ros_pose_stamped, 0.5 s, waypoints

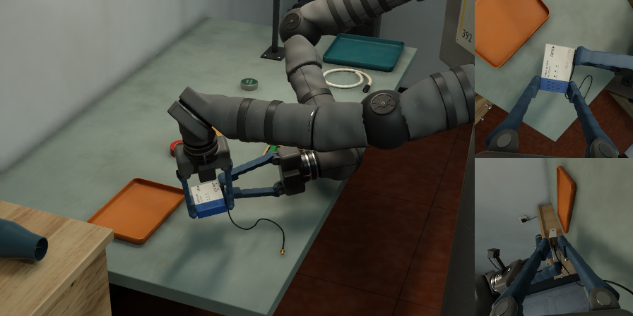R 572 -121 90, 98 -8 -17, -17 2 -99, 18. L 622 -54 96, -16 -25 -96, -99 7 15, 58. Camera 928 1236 965, -23 -83 -50, -96 26 1
right_pose: {position: {x: 0.5716, y: -0.1211, z: 0.0902}, orientation: {x: -0.519, y: 0.562, z: -0.472, w: 0.439}}
right_gripper: {position: 0.0180}
left_pose: {position: {x: 0.6223, y: -0.0537, z: 0.0955}, orientation: {x: 0.681, y: -0.717, z: 0.035, w: 0.145}}
left_gripper: {position: 0.0585}

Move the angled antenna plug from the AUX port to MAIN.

right_pose: {position: {x: 0.5288, y: -0.1244, z: 0.1063}, orientation: {x: -0.519, y: 0.562, z: -0.472, w: 0.438}}
left_pose: {position: {x: 0.6224, y: -0.0536, z: 0.0955}, orientation: {x: 0.681, y: -0.717, z: 0.035, w: 0.146}}
left_gripper: {position: 0.0487}
